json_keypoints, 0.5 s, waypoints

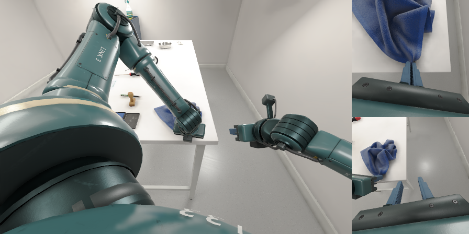R 485 151 940, 42 55 -72, 80 -60 0, 40. L 416 312 842, 41 27 -87, 56 -83 0, 3. Camera 88 60 1307, 52 54 -66, 72 -70 0
{"right": {"points": [434.7, 84.1, 1026.4, 461.6, 168.6, 940.2, 509.3, 132.6, 940.4]}, "left": {"points": [365.8, 279.4, 946.5, 422.0, 302.7, 842.4, 409.1, 322.0, 842.4]}}

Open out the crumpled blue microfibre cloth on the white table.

{"right": {"points": [434.7, 84.2, 1026.0, 461.4, 168.6, 939.8, 509.1, 132.7, 940.0]}, "left": {"points": [370.1, 267.0, 933.4, 425.0, 292.9, 829.4, 413.5, 309.3, 829.3]}}
